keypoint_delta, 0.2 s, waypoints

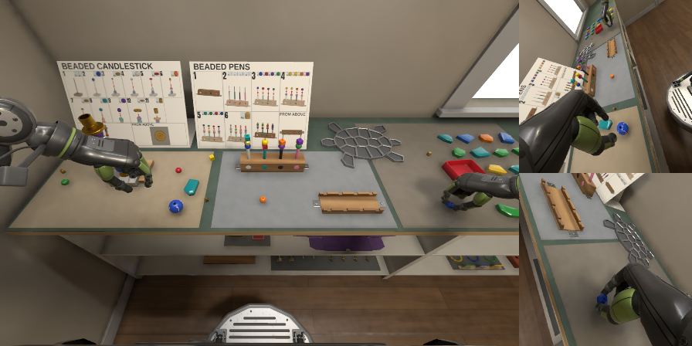R 566 531 325, 0 100 -1, -60 0 80, 6, tips 15 33 125, 15 62 126, 6 44 67, -10 40 59, -21 40 54. L -280 385 285, -1 100 0, -94 0 -35, 14, tips 15 -27 124, 15 -67 126, 6 -44 74, -10 -40 66, -22 -39 60. Base. Head 0 50. Camera 565, 0 77 64, 100 0 0

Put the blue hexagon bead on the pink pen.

R480461508497501504503500494t501509498i501491498m500500497r500501499l500500500 L500500500504500501495500498t500501500i500500500m500500500r500500500l500500500
